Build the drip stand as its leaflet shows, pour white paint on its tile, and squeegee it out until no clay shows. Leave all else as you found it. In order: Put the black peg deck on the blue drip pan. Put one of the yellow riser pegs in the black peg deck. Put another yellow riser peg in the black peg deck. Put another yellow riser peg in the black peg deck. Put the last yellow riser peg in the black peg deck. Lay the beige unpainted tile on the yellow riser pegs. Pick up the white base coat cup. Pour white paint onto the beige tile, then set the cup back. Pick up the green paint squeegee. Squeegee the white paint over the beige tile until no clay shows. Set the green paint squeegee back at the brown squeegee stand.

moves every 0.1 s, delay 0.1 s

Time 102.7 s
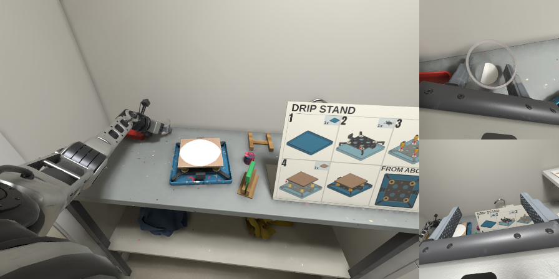C538 R584478279506519598600500494110e619520194 L446619424541562567585500448057e427571317 E533538

hold
hold
hold
hold
L495492494
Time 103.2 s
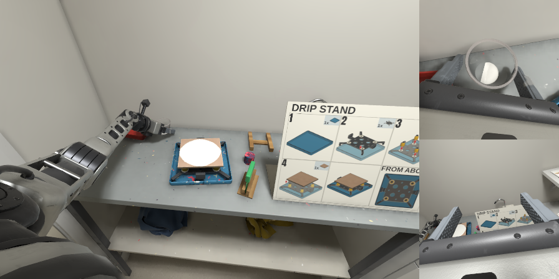C538 R584478279506519598600500494110e619520194 L446620424541562567585500448091e428571316 E533538

L489482485500499500497
L489468480e462501477
L497457480499499501497e464492481
L513459481495496505497e474485491
L530469480491492508497e489486501
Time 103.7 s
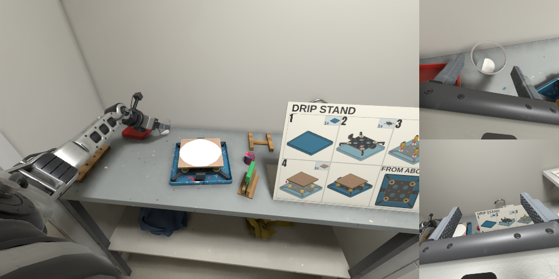C538 R584478279506519598600500494110e619520194 L444605415538564567587501450085e410569307 E533538

L539478478490490510497e503492508
L541484474490490510497e512498511
L541488470490491508497
L540490467490492507497
L540493465491494507497
